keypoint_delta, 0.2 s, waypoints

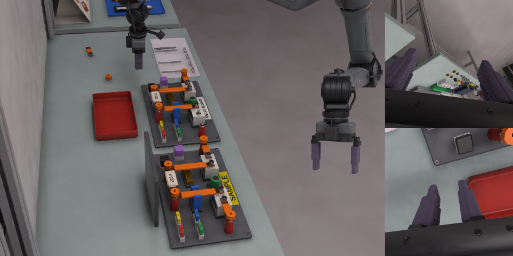R -168 964 1636, 0 100 0, 12 0 -99, 30. L 426 861 954, 6 86 -51, 82 -34 -47, 94. Base. Camera 1098, 3 61 79, 100 -5 0

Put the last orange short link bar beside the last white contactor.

R472495541499500501499500501 L500500500 B500500500
